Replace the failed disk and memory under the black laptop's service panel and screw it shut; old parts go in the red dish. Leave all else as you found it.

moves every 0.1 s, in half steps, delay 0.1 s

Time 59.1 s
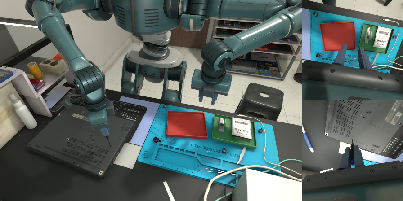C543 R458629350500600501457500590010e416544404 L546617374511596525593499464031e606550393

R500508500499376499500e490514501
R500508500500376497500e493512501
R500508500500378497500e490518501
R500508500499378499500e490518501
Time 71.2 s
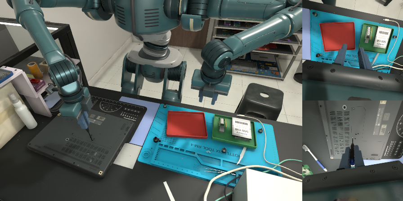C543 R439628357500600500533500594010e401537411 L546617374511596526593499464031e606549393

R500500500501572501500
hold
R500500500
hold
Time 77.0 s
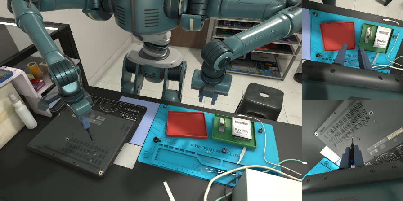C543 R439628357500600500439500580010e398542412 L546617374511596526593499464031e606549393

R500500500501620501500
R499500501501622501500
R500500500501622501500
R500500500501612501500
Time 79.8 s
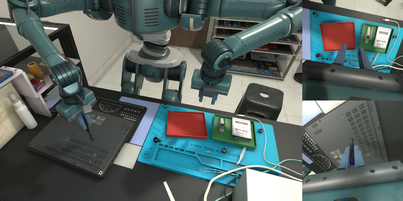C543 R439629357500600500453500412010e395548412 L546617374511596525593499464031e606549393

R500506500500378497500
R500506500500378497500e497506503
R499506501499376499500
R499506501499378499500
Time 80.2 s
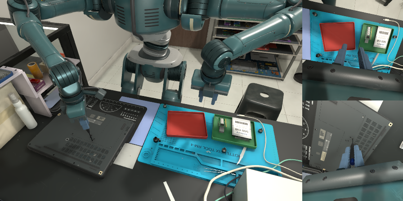C543 R439629357501600501539500408010e394550413 L546617374511596525593499464031e606549393

R499506501499378499500
R500506500499378499500
R500506500499378499500
R499506499499378499500e499504501
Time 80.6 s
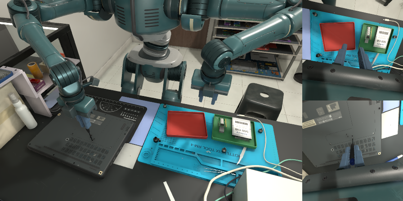C543 R439629357500600500596500472010e393552413 L546617374511596525593499464031e606550393

R499506499499386499500
R500498500500426500500
R500492500500478500500
R500492500500542500500
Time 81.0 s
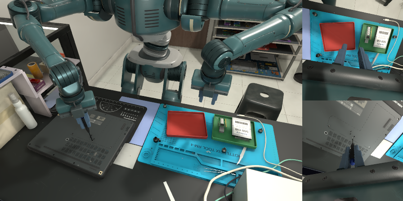C543 R439629357500600501593500536010e393553413 L546617374511596526593499464031e606550394

R500494500501594501500
R500498500501616501500
R500500500501620501500
R500502500501622501500e503486500
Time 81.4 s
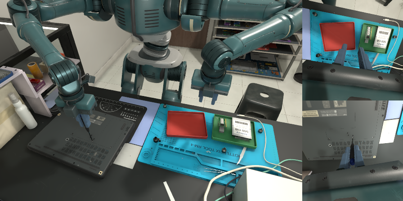C543 R439628357500600501592500460010e393552413 L546617374511596526593499464031e606550394

R500500500501620501500
R501500499500618503500
R500500500501622501500
R500500500500620500500
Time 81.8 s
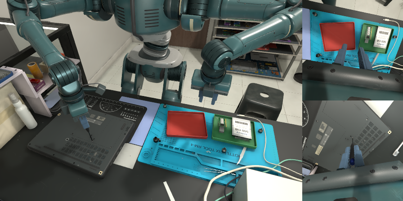C543 R439628357500600501538501407010e394550413 L546617374511596526593499464031e606550393

R500500500501620501500
R500500500501620501500
R500500500501620501500e506486497
R500500500501620501500
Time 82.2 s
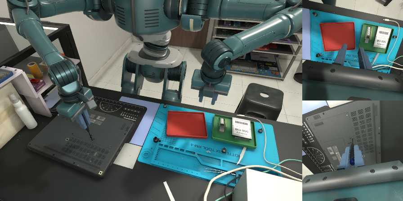C543 R439628357501600501443501418010e395547413 L546617374511596526593499464031e606550393

R501500499500622503500
R500500500501620501500
R500500500501620501500e509482498
R499500499501620501500
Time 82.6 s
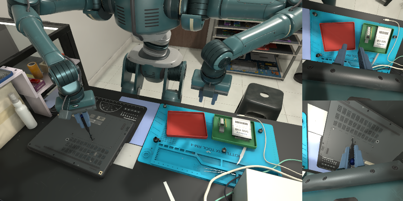C543 R439628357501600501402501482010e396546412 L546617374511596526593499464031e606549393

R500500500501620501500
R500500500501620501500
R500498500501620501500
R500498500501620501500
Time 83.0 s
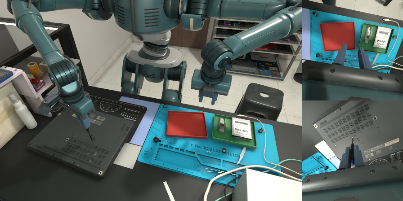C543 R439628357501600500424500565010e398542412 L546617374511596526593499464031e606549393

R500500500501622501500e516478497
R500500500501620501500e513484496
R500500500501620501500e504496499
R499500501501620501500
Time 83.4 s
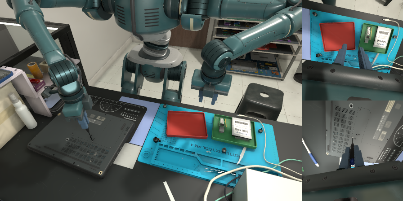C543 R439628357501600500513500599010e400538412 L546617374511596526593499464031e606549393

R500500500501612501500
R501500501501572501500
hold
R500500500500504500500
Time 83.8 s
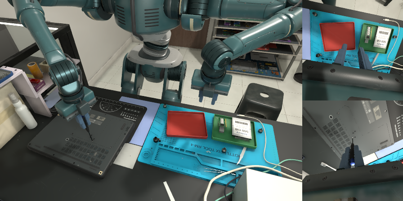C543 R439628357500600501562500579010e402537411 L546617374511596526593499464031e606549393

hold
hold
R500508500
R499514501500492500500
R499512501499452499500
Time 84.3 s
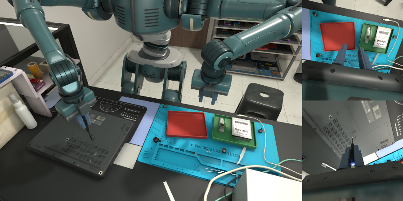C543 R439629357500600500561500579010e402537411 L546617374511596526593499464031e606549393

R500508500499406499500
R500508500499382499500
R500508500499378499500
R500508500499378499500
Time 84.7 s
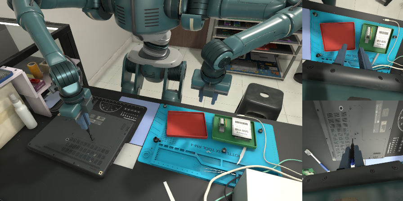C543 R439629357500600500510500599010e400540411 L546617374511596525593499464031e606549393

R500508500499378499500
R500508500499376499500
R500508500499376499500
R500508500500378497500e494512503
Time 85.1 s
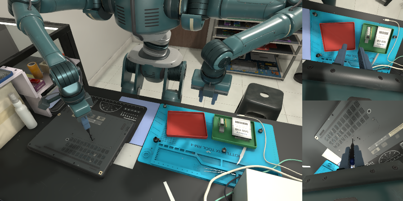C543 R439629357500600500422500563010e397545412 L546617374511596525593499464031e606549393

R500506500500378497500
R500506500499376499500
R500506500499378499500
R500508500499378499500
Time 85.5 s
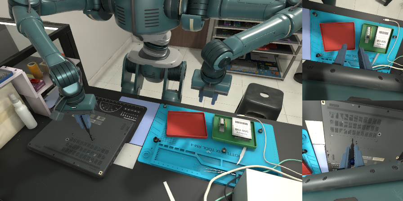C543 R439629357500600501400500490010e396546412 L546617374511596525593499464031e606550393

R500508500499378499500
R499506501500376497500
R499506501500376497500e494510503
R499506501499378499500
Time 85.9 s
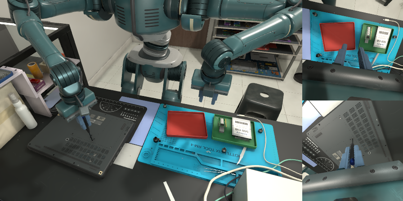C543 R439629357500600501455501411010e394550413 L546617374511596525593499464031e606549393

R500506500499378499500
R500506500499378499500
R500506500499378499500
R499506501499378499500e497510500
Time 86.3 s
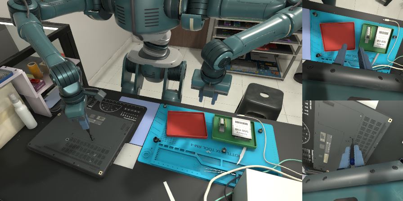C543 R439629357500600500530500405010e394551413 L546617374511596526593499464031e606549393

R499506499499378499500 Le500502500
R499506499500376497500e497508503
R500506500499378499500
R499506501499378499500
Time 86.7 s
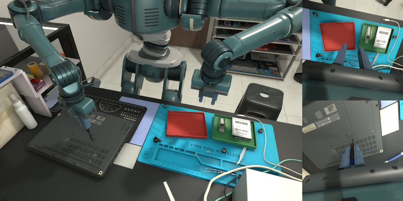C543 R439629357501600501597500474010e393553413 L546617374511596525593499464031e606549393

R499506501499386499500
R500498500500428500500
R500492500500480500500
R500490500500542500500e501490499
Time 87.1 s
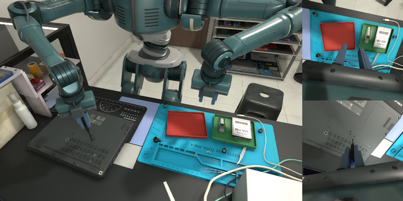C543 R439629357500600501593499536010e393554414 L546617374511596525593499464031e606549393

R500494500501592501500e503484500
R500500500501614501500
R500500500501620501500
R500500500501622501500
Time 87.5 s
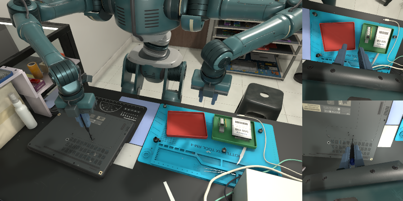C543 R439628357500600501599500483010e393552413 L546617374511596526593499464031e606550394

R500500500501620501500
R500500500501620501500
R501500499501620501500
R501500499500620503500e504486499
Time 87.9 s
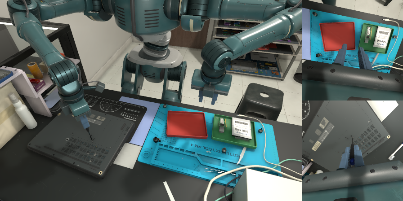C543 R439628357500600501539501408010e394551413 L546617374511596526593499464031e606550394

R500500500500620503500
R500500500500620500500
R500502500500620500500
R500500500501622501500e507486496
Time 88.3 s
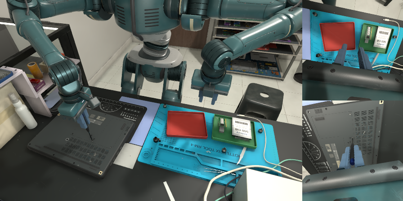C543 R439628357501600501464501407010e394549413 L546617374511596526593499464031e606550393

R500500500501620501500
R500498500501620501500
R500500500501622501500
R500500500501620501500
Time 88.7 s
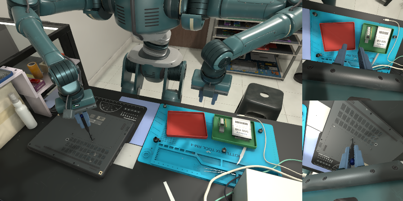C543 R439628357501600501402501480010e395546412 L546617374511596526593499464031e606549393

R500500500501620501500e510484496
R500500500501620501500
R500500500501620501500
R500500500501620501500
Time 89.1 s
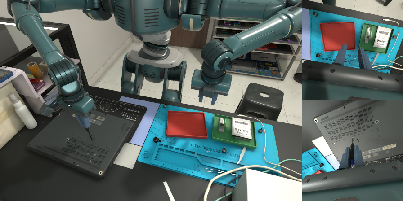C543 R439628357501600500416500554010e397543412 L546617374511596526593499464031e606549393

R500500500501622501500e514476498
R500500500501622501500
R500498500501620501500
R500500500501620501500
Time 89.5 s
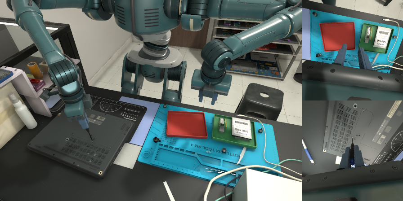C543 R439628357501600500489500599010e399539412 L546617374511596526593499464031e606550393

R500500500501612501500
R500500500501572501500
hold
hold
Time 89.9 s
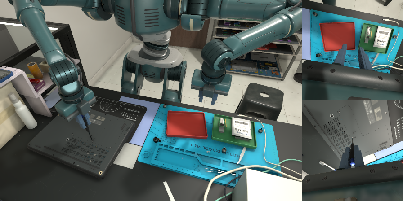C543 R439628357500600500561500580010e402536411 L546617374511596526593499464031e606550393

hold
R500508500
R500516500500492500500
R500512500499452499500
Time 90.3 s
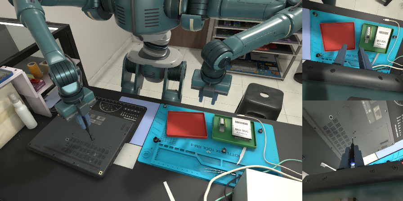C543 R439629357500600501559499581010e402537411 L546617374511596525593499464031e606550393

R500508500499406499500
R500508500499382499500
R500508500500378497500
R500508500500378497500
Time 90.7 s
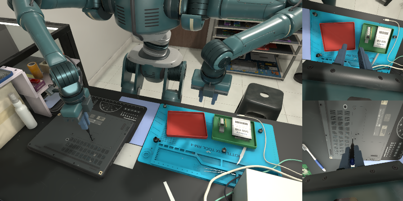C543 R439629357500600501487499599010e399541411 L546617374511596525593499464031e606550393

R499508501499380499500
R499508501497378497500
R499508501499378499500
R500508500499378499500e494516500
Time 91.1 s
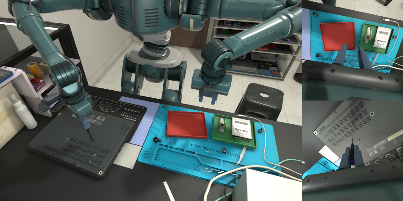C543 R439629357500600500415500553010e397545412 L546617374511596525593499464031e606550393

R500508500499378499500e496510501
R500508500499378499500
R500508500499378499500
R500508500499378499500
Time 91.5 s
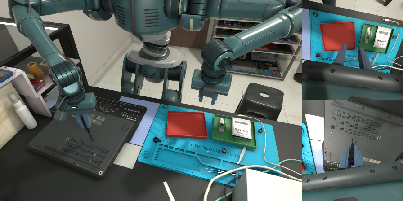C543 R439629357500600501405500468010e396547412 L546617374511596525593499464031e606550393

R500508500499378499500
R499508501500378497500
R497508500500378497500
R499508501499378499500e497510500
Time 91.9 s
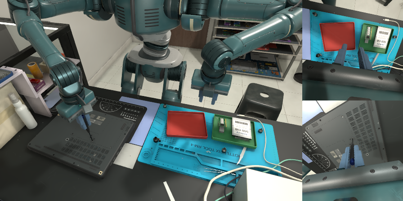C543 R439629357500600501465501406010e395550413 L546617374511596525593499464031e606550393

R500508500499378499500e499504501
R500508500499378499500
R500508500499378499500
R499508501499378499500
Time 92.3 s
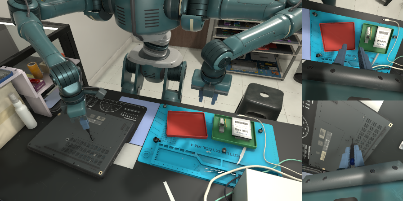C543 R439629357500600500541500409010e394550413 L546617374511596525593499464031e606550393

R499508501500378497500
R499508499500376497500
R500508500499378499500e497504503
R500506500499378499500
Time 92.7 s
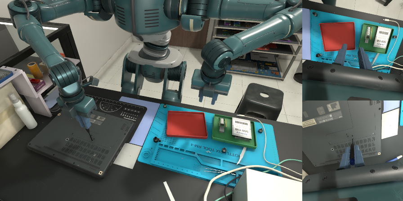C543 R439629357500600500599500485010e393553413 L546617374511596525593499464031e606550393

R500506500499386499500
R500500500499426499500
R499492501500480500500
R499492501500544500500
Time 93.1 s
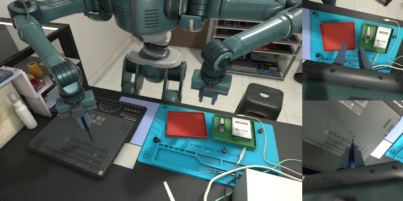C543 R439629357500600500593500536010e393553414 L546617374511596526593499464031e606550394

R500494500501592501500
R500498500501614501500
R501500499501620501500e503486500
R500500500500622500500
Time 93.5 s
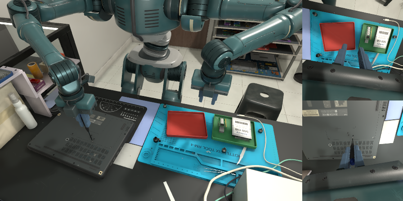C543 R439628357500600501596500472010e393553413 L546617374511596526593499464031e606550394

R500500500501622501500
R500502500501620501500
R501500499501620501500
R501498499501620501500
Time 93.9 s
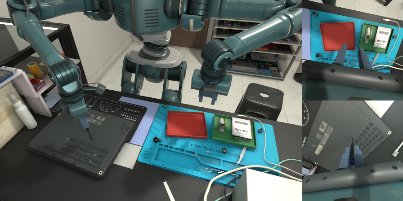C543 R439628357500600501539501408010e394551413 L546617374511596526593499464031e606550393

R500500500501620501500e506486497
R500500500500620503500
R500500500500622503500
R500500500501622501500
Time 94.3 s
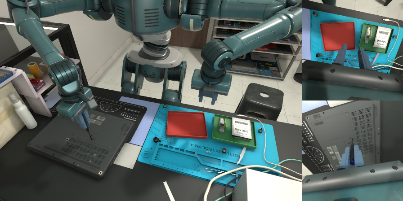C543 R439628357500600501443500418010e395548413 L546617374511596526593499464031e606550393

R500500500500620500500
R499500499501620501500e507482499
R500500500501622501500
R500500500501620501500
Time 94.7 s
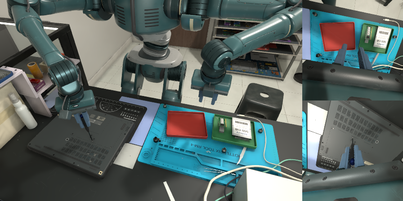C543 R439628357500600501402501481010e396546412 L546617374511596526593499464031e606550393

R500500500501620501500
R500500500501620501500
R500500500501620501500
R500500500501620501500
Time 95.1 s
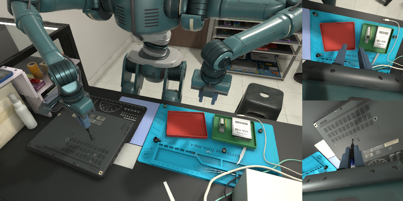C543 R439628357501600501423500564010e397543412 L546617374511596526593499464031e606550393

R500500500501622501500
R500500500501622501500e516476497
R501498501501620501500
R500500500501620501500
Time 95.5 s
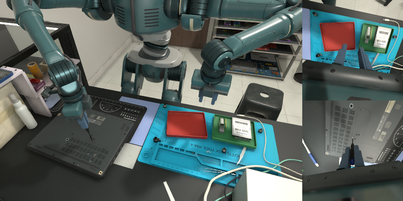C543 R439628357501600500512500599010e400538412 L546617374511596526593499464031e606549393

R500500500501612501500
R500500500501570501500
R500500500500526500500
hold
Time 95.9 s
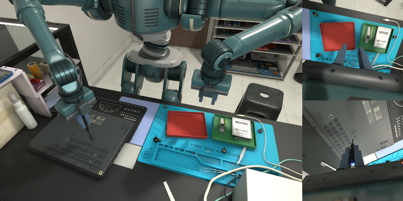C543 R439628357500600500561499579010e402535411 L546617374511596526593499464031e606549393

R499500501500500500500
hold
R500508500
R500514500500492500500
R500512500500450500500
